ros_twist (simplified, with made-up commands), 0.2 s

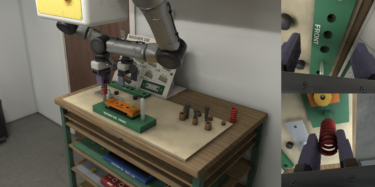R 176 118 157, 0 0 -100, -100 1 0, 29. L 418 212 70, 0 0 -100, 100 0 0, 82. Base. Camera -620 -875 635, 66 64 -39, 69 -73 -1

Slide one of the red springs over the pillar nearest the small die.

right_twist: {linear: {x: 0.001, y: -0.001, z: -0.109}, angular: {x: 0.00, y: 0.00, z: 0.00}}
right_gripper: {position: 0.019}
left_twist: {linear: {x: 0.000, y: 0.000, z: 0.000}, angular: {x: 0.00, y: 0.00, z: 0.00}}
left_gripper: {position: 0.082}
cmd_vel: {linear: {x: 0.000, y: 0.000}, angular: {z: 0.00}}
